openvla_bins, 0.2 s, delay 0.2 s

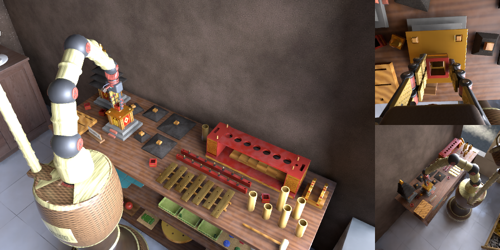R -434 -124 1988, 1 74 67, 82 37 -43, 39. Base. Camera 1422, -2 -74 -67

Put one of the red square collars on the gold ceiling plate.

129 131 131 128 128 128 59 128 128 128
